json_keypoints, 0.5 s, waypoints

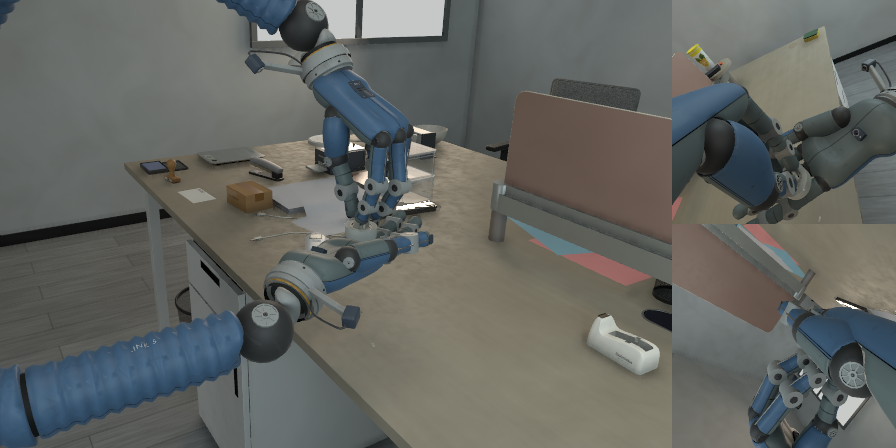R 833 338 352, 16 53 83, 26 79 -55, 45, tips 92 165 119, 46 229 155, 8 243 164, -30 231 155. L 802 356 288, 1 -2 -100, -92 40 -2, 3, tips 27 -61 197, 41 -87 199, 11 -92 200, -18 -66 101. Camera 968 -557 625, -21 91 -37, 97 23 2
{"right": {"points": [813.7, 274.3, 251.9, 824.6, 312.4, 369.7, 841.5, 363.5, 333.8], "thumb": [92.2, 165.4, 118.5], "index": [46.5, 228.5, 154.6], "middle": [7.5, 243.3, 163.8], "ring": [-30.0, 231.0, 155.3]}, "left": {"points": [800.9, 358.1, 408.4, 791.8, 360.7, 288.3, 813.0, 351.5, 288.7], "thumb": [27.0, -60.6, 196.9], "index": [41.5, -87.2, 199.1], "middle": [11.1, -92.1, 199.5], "ring": [-18.4, -65.6, 100.5]}}

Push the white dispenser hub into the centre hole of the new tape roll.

{"right": {"points": [812.9, 275.2, 252.2, 825.1, 312.4, 370.2, 841.6, 364.1, 334.3], "thumb": [91.9, 165.2, 118.9], "index": [46.4, 228.6, 154.5], "middle": [7.5, 246.0, 161.7], "ring": [-30.7, 230.6, 155.3]}, "left": {"points": [800.3, 357.8, 405.7, 791.9, 360.1, 285.6, 810.2, 352.1, 285.8], "thumb": [27.0, -63.6, 196.8], "index": [41.3, -87.1, 199.0], "middle": [11.0, -88.7, 198.3], "ring": [-18.4, -66.6, 97.4]}}
